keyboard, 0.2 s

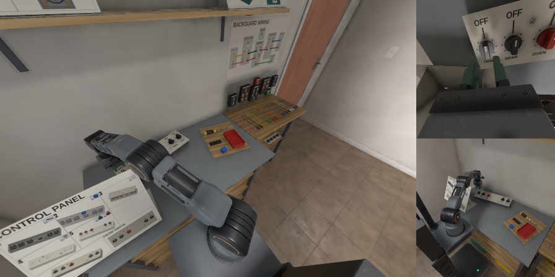R -467 610 410, -1 100 0, 67 1 75, 30. Base. Camera 750, 0 71 71, 100 0 0

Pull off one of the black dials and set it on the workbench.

> d1 f18
